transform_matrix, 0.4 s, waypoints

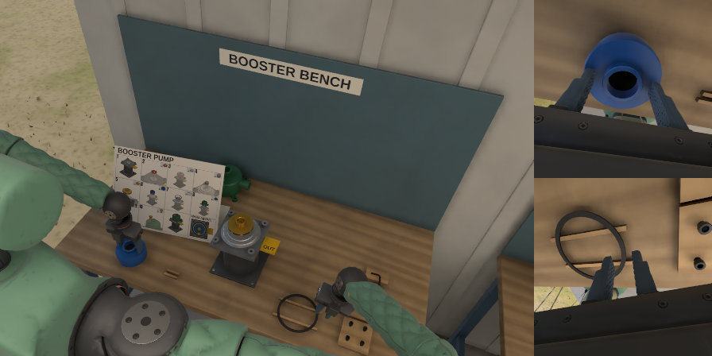R 515 -504 805, 0 26 -97, 0 -97 -26, 24. L 517 196 799, 0 0 -100, -1 -100 0, 72. Base. Camera -151 -510 1997, 68 22 -70, 34 -94 4
right matrix: 1.000 -0.004 0.002 0.515 -0.004 -0.967 0.256 -0.504 0.001 -0.256 -0.967 0.805; gripper: 0.024
left matrix: 1.000 -0.006 -0.001 0.517 -0.006 -1.000 0.005 0.196 -0.001 -0.005 -1.000 0.799; gripper: 0.072
base: 0.000 0.000 0.000

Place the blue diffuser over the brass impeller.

left matrix: 1.000 -0.006 -0.003 0.516 -0.006 -1.000 0.007 0.196 -0.003 -0.007 -1.000 0.800; gripper: 0.010
